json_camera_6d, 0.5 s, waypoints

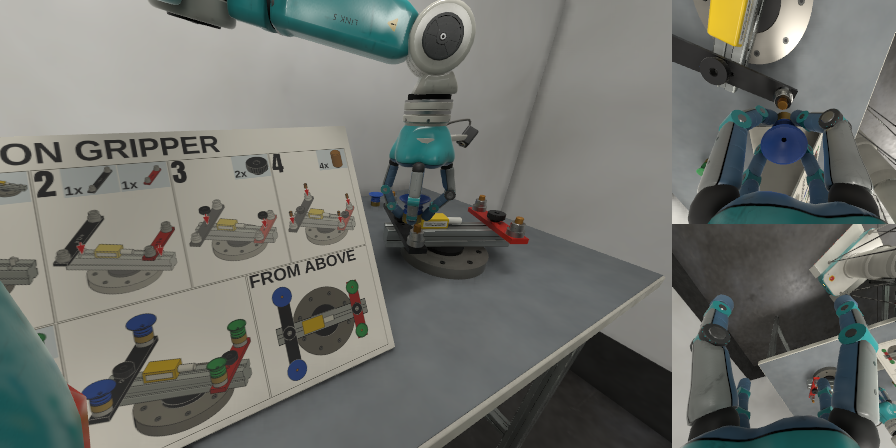R 507 -73 -18, 0 90 43, -75 -28 60, 126, tips 0 -73 123, 72 0 123, 0 72 123, -72 0 123. L 120 -19 381, 1 90 43, 94 14 -31, 24, tips 0 19 122, 19 0 122, 0 -19 123, -19 0 123. Base. Head 41 25. Camera 287, 0 -90 -43
{"right": {"position": [0.507, -0.073, -0.018], "rotation": [-0.661, 0.319, -0.679, -0.751, -0.283, 0.597], "gripper": 0.126, "thumb": [0.000, -0.073, 0.123], "index": [0.072, 0.000, 0.123], "middle": [0.000, 0.072, 0.123], "ring": [-0.072, 0.000, 0.123]}, "left": {"position": [0.120, -0.019, 0.381], "rotation": [0.341, -0.410, 0.846, 0.940, 0.142, -0.311], "gripper": 0.024, "thumb": [0.000, 0.019, 0.122], "index": [0.019, 0.000, 0.122], "middle": [0.000, -0.019, 0.123], "ring": [-0.019, 0.000, 0.123]}, "base": [0.000, 0.000, 0.000], "head": [0.722, 0.440]}

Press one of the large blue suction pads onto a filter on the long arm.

{"right": {"position": [0.507, -0.072, -0.018], "rotation": [-0.661, 0.319, -0.679, -0.751, -0.283, 0.597], "gripper": 0.126, "thumb": [0.000, -0.073, 0.123], "index": [0.072, 0.000, 0.123], "middle": [0.000, 0.072, 0.123], "ring": [-0.072, 0.000, 0.123]}, "left": {"position": [0.133, -0.011, 0.393], "rotation": [0.341, -0.413, 0.845, 0.940, 0.134, -0.314], "gripper": 0.011, "thumb": [0.000, 0.018, 0.121], "index": [0.017, 0.001, 0.121], "middle": [-0.002, -0.016, 0.121], "ring": [-0.016, 0.001, 0.122]}, "base": [0.000, 0.000, 0.000], "head": [0.722, 0.440]}
